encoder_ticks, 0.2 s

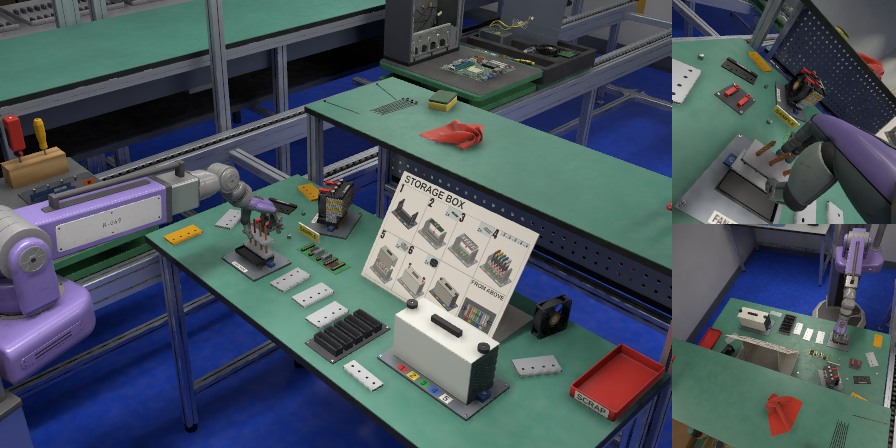R joints 9 83 67 -7 -48 10, 692 -106 92, -3 -2 -100, 96 -28 -2, 29, tips 16 21 122, 21 64 123, 4 66 122, -13 92 121, -28 93 103. Torso joints 662. Base. Camera -650 -1228 1165, 72 47 -52, 55 -84 0
2152,2993,67,1965,1502,2159,29,16,21,122,21,64,123,4,66,122,-13,92,121,-28,93,103,662,0,0,2048

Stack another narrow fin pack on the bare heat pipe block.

2151,2965,71,1961,1530,2165,14,16,25,121,21,60,122,4,66,122,-13,92,121,-28,92,103,662,0,0,2048
